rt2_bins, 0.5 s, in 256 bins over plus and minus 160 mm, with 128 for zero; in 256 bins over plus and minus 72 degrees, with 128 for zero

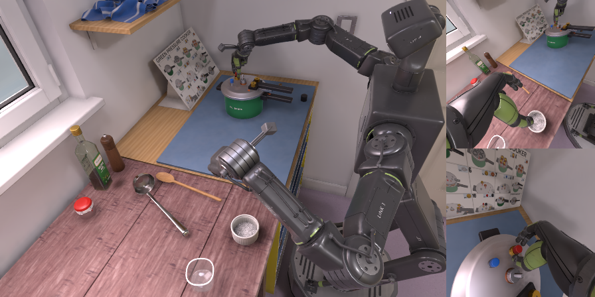R 652 -342 185, 3 2 -100, 54 -84 0, 28, tips 15 25 124, 24 68 125, 6 68 125, -10 41 62, -21 40 56. L 400 352 283, -17 -29 -94, -87 50 0, 74, tips 15 -2 124, 23 -91 125, 6 -91 125, -10 -40 66, -21 -39 59. Base. Camera 194 870 877, 32 -67 -67, -93 -36 -7

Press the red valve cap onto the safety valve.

0 135 116 142 134 130 128 179 128 128 128 128 128 128 128 128 128 128 128 131 127 128 130 128 128 128 128 128 128 57 128 128 128 128 128 128 128 128 128 128 128 128 128 128 128 128 128 128
